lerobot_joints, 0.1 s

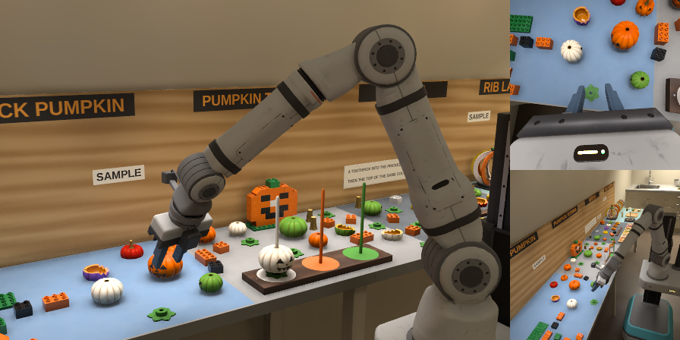R joints 33 18 112 -44 34 80, 469 -375 920, 9 -52 -85, -99 -17 1, 38. Torso joints 385. Base. Camera 867 585 1334, -52 -83 -22, -85 53 1
{"j1.pos": 33.5, "j2.pos": 18.5, "j3.pos": 112.3, "j4.pos": -43.9, "j5.pos": 34.2, "j6.pos": 80.3, "grip.pos": 34, "t1.pos": 384.6, "forward.pos": 0.0, "left.pos": 0.0, "turn_left.pos": 0.0}

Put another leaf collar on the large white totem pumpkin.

{"j1.pos": 29.9, "j2.pos": 23.6, "j3.pos": 112.2, "j4.pos": -56.9, "j5.pos": 36.4, "j6.pos": 101.7, "grip.pos": 34, "t1.pos": 384.6, "forward.pos": 0.0, "left.pos": 0.0, "turn_left.pos": 0.0}
